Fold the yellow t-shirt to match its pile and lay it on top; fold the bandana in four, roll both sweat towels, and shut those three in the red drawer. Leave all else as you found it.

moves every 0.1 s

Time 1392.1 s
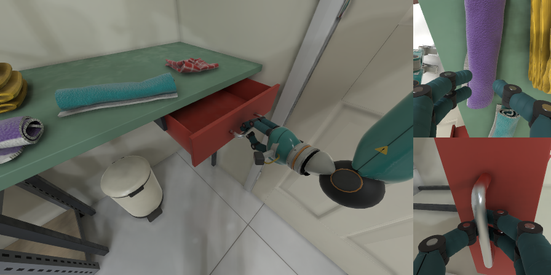C546 R533569327454526585487404523000t500497643i512502644m488503646e600494298 L403512277495600508452491587025t500522645i512480646m488480647e380431206 E482545

R514499484
R513499484500502500500
R513499484e506502495
R513499484500501501500e506501496
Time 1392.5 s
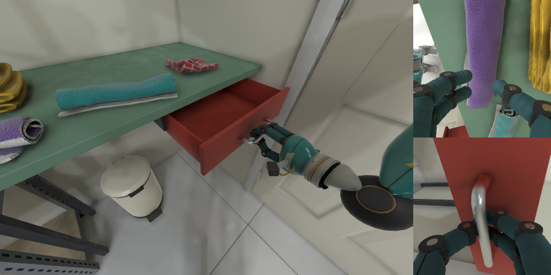C546 R539569320456526586488404523000t500497643i512502644m488503646e603495295 L403512277495600508452491587025t500522645i512480646m488480647e380431206 E482545

R513499485500501501500e509502494
R513499484e514504490
R513498484500502500500e517505486
R513499484
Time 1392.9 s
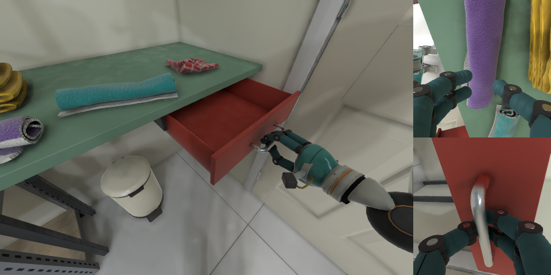C546 R545569314457526587488404524000t500497643i512502644m488503646e609497291 L403512277495600508452491587025t500522645i512480646m488480647e380431206 E482545

R513499484
R512499485
R508499490m500489495
Rm500486493
